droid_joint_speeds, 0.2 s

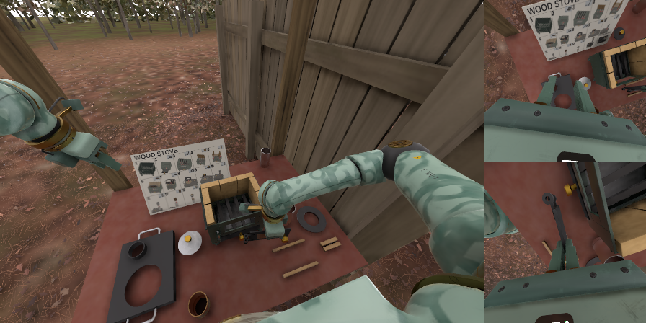R joints 75 45 -107 122 86 -87 30, 328 -183 173, 0 -1 -100, 98 -21 0, 5. L joints 89 50 -74 101 113 -101 53, 531 230 425, 30 -17 -94, -48 -88 0, 36. Torso joints 408. Base. Head -17 43. Camera 123 -25 731, 70 -22 -68, -30 -96 0

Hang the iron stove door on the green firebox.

[0.13, -0.75, 0.02, -0.36, 0.27, -0.08, 0.53, 1.00, 0.00, 0.00, 0.00, 0.00, 0.00, 0.00, 0.01, 0.68, 0.000, 0.000, 0.000, 0.00, 0.00, 0.00]
